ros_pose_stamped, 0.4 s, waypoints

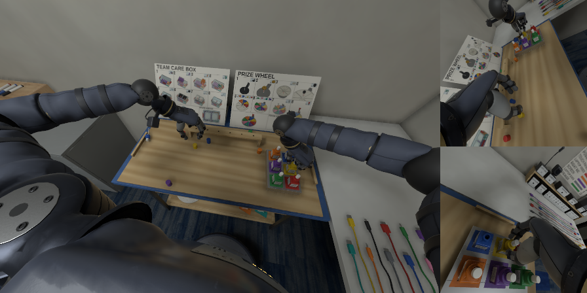R 532 -135 96, 0 0 -100, 0 -100 0, 24, tips 14 27 124, 24 67 125, 6 67 125, -10 43 56, -22 42 51. L 430 280 192, 0 1 -100, -57 82 0, 34, tips 15 -22 125, 23 -71 125, 6 -71 126, -10 -40 66, -22 -39 60. Base. Head 23 53. Camera 119 29 627, 56 24 -79, 39 -92 0
right_pose: {position: {x: 0.5322, y: -0.1350, z: 0.0957}, orientation: {x: 1.000, y: 0.002, z: 0.002, w: 0.001}}
right_gripper: {position: 0.0244}
right_thumb: {thumb_x: 0.0144, thumb_y: 0.0272, thumb_z: 0.1239}
right_index: {index_x: 0.0240, index_y: 0.0665, index_z: 0.1253}
right_middle: {middle_x: 0.0056, middle_y: 0.0667, middle_z: 0.1249}
right_ring: {ring_x: -0.0100, ring_y: 0.0430, ring_z: 0.0560}
right_little: {little_x: -0.0218, little_y: 0.0417, little_z: 0.0511}
left_pose: {position: {x: 0.4303, y: 0.2800, z: 0.1921}, orientation: {x: -0.300, y: 0.954, z: 0.003, w: 0.000}}
left_gripper: {position: 0.0344}
left_thumb: {thumb_x: 0.0145, thumb_y: -0.0219, thumb_z: 0.1247}
left_index: {index_x: 0.0234, index_y: -0.0711, index_z: 0.1251}
left_middle: {middle_x: 0.0061, middle_y: -0.0715, middle_z: 0.1255}
left_ring: {ring_x: -0.0097, ring_y: -0.0400, ring_z: 0.0662}
left_little: {little_x: -0.0215, little_y: -0.0387, little_z: 0.0599}
base: {forward: 0.0000, left: 0.0000, turn_left: 0.000}
head: {pan: 0.400, tilt: 0.918}

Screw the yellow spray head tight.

right_pose: {position: {x: 0.5322, y: -0.1350, z: 0.0957}, orientation: {x: 0.999, y: 0.046, z: 0.002, w: 0.001}}
right_gripper: {position: 0.0291}
right_thumb: {thumb_x: 0.0152, thumb_y: 0.0249, thumb_z: 0.1239}
right_index: {index_x: 0.0240, index_y: 0.0695, index_z: 0.1253}
right_middle: {middle_x: 0.0056, middle_y: 0.0679, middle_z: 0.1250}
right_ring: {ring_x: -0.0099, ring_y: 0.0405, ring_z: 0.0624}
right_little: {little_x: -0.0208, little_y: 0.0395, little_z: 0.0565}
left_pose: {position: {x: 0.4300, y: 0.2806, z: 0.1924}, orientation: {x: -0.300, y: 0.954, z: 0.002, w: 0.000}}
left_gripper: {position: 0.0343}
left_thumb: {thumb_x: 0.0147, thumb_y: -0.0225, thumb_z: 0.1243}
left_middle: {middle_x: 0.0060, middle_y: -0.0708, middle_z: 0.1255}
left_ring: {ring_x: -0.0098, ring_y: -0.0402, ring_z: 0.0656}
left_little: {little_x: -0.0213, little_y: -0.0387, little_z: 0.0599}
head: {pan: 0.394, tilt: 0.918}
